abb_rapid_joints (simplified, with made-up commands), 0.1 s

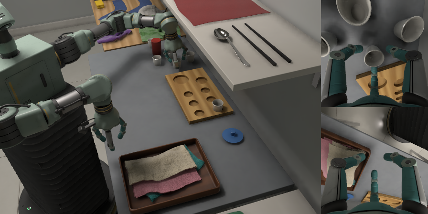R joints 105 4 -94 89 -109 105 90, 461 60 114, 0 0 -100, -76 64 0, 50, tips 0 -33 147, 29 16 146, -29 17 146. L joints 110 106 -102 94 -141 114 20, 254 701 39, 6 16 -99, 34 92 17, 62, tips 0 39 146, 33 -19 146, -33 -20 146. Torso joints 243. Base. Camera 1114 -369 899, -52 55 -65, 76 64 -6
T_ROB_R: MoveAbsJ [104.6,4.5,-94.4,88.6,-108.7,105.3,90.1], v10, fine, tool0;
T_ROB_R: g_MoveTo 50.4;
T_ROB_R: Set_thumb [0.0,-33.2,146.7];
T_ROB_R: Set_index [28.6,16.4,146.3];
T_ROB_R: Set_middle [-29.1,16.5,146.2];
T_ROB_L: MoveAbsJ [110.3,106.0,-101.7,94.1,-140.8,113.8,19.8], v10, fine, tool0;
T_ROB_L: g_MoveTo 61.5;
T_ROB_L: Set_thumb [0.0,38.8,146.5];
T_ROB_L: Set_index [33.5,-19.4,146.2];
T_ROB_L: Set_middle [-33.5,-19.6,146.3];
Set_torso [243.1];
Set_base [0.0,0.0,0.0];

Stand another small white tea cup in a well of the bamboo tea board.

T_ROB_R: g_MoveTo 50.7;
T_ROB_R: Set_thumb [0.0,-33.3,146.2];
T_ROB_R: Set_index [28.3,16.4,146.3];
T_ROB_R: Set_middle [-29.0,16.5,146.2];
T_ROB_L: g_MoveTo 53.3;
T_ROB_L: Set_thumb [0.0,33.8,146.5];
T_ROB_L: Set_index [29.5,-17.4,146.2];
T_ROB_L: Set_middle [-29.5,-17.6,146.3];
